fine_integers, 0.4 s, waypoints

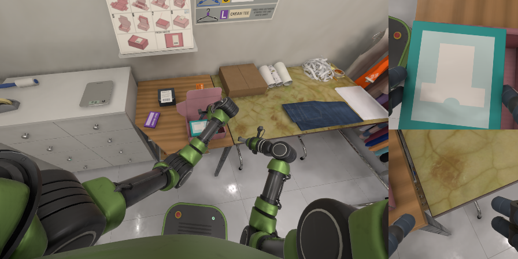R 515 -260 850, 64 -5 -77, -8 -100 0, 80, tips 0 -49 145, 12 47 147, -12 48 147. L 580 0 849, -15 39 -91, 97 26 -5, 94, tips 0 56 146, 12 -55 147, -12 -56 147. Base. Camera 103 5 1542, 54 5 -84, 9 -100 0
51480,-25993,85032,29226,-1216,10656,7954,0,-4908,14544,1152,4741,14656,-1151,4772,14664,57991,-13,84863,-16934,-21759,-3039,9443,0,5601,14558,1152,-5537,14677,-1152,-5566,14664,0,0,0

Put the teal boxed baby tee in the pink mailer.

51501,-25970,85028,29238,-1046,10623,8038,0,-4999,14547,1151,4772,14656,-1152,4767,14645,61133,-2015,84971,-16999,-21848,-2986,8003,0,3893,14602,1151,-4298,14723,-1151,-4133,14715,0,11,2
